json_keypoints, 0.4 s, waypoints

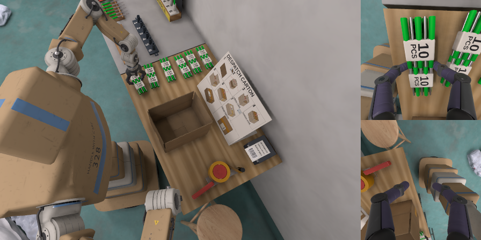R 309 -252 238, -9 0 -100, -100 0 9, 49, tips 0 -33 146, 0 32 147. L 244 454 37, 0 0 -100, 94 33 0, 47, tips 0 32 145, 0 -32 146. Base. Camera 337 -239 1133, 10 34 -94, 98 -18 4
{"right": {"points": [319.4, -251.8, 357.4, 343.0, -251.7, 234.8, 274.3, -251.8, 240.9], "thumb": [0.0, -33.1, 145.8], "index": [0.0, 32.4, 146.5]}, "left": {"points": [243.6, 453.7, 156.8, 275.9, 464.7, 37.0, 212.3, 442.4, 36.7], "thumb": [0.0, 31.7, 145.1], "index": [0.0, -32.3, 146.0]}, "base": [0.0, 0.0, 0.000]}

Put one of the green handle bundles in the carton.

{"right": {"points": [319.0, -252.0, 357.4, 342.5, -251.9, 234.8, 274.0, -252.0, 241.0], "thumb": [0.0, -32.3, 145.9], "index": [0.0, 31.9, 146.6]}, "left": {"points": [285.3, 390.8, 289.8, 314.7, 379.4, 171.1, 264.9, 362.7, 172.0], "thumb": [0.0, -3.8, 130.7], "index": [0.0, 18.0, 121.0]}}
